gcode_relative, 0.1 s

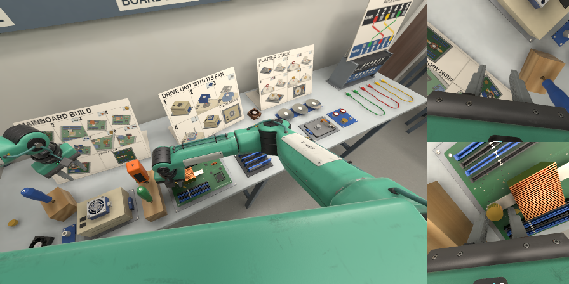R 415 123 890, -2 -1 -100, -2 -100 1, 34. L 464 477 1002, 0 1 -100, -75 66 1, 42. Base. Camera 122 -7 1581, 58 -8 -81, -13 -99 0

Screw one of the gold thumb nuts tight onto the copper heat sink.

T1 G91 G1 X0.0 Y0.0 Z0.0 A-0.1 B-0.2 C11.0 S33.5
T2 G91 G1 X-0.1 Y-0.5 Z0.3
